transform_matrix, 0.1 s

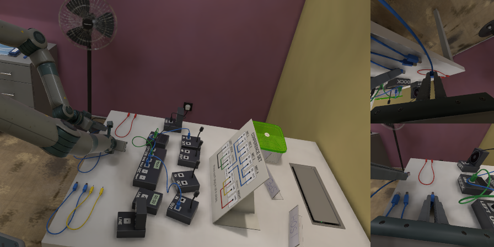R 751 115 17, 54 62 -57, 75 -66 0, 11. L 704 235 50, 78 23 -58, -29 96 0, 11. Base. Camera 260 -1093 949, 50 70 -51, 85 -50 15
right matrix: 0.374 0.753 0.541 0.751 0.428 -0.658 0.620 0.115 0.822 0.000 -0.569 0.017; gripper: 0.011
left matrix: -0.551 -0.290 0.782 0.704 -0.170 0.957 0.235 0.235 -0.817 -0.004 -0.577 0.050; gripper: 0.011
base: 0.000 0.000 0.000

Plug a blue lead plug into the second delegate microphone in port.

right matrix: 0.377 0.753 0.540 0.750 0.431 -0.658 0.617 0.115 0.820 0.000 -0.573 0.029; gripper: 0.000
left matrix: -0.551 -0.290 0.782 0.701 -0.170 0.957 0.235 0.236 -0.817 -0.003 -0.577 0.066; gripper: 0.000
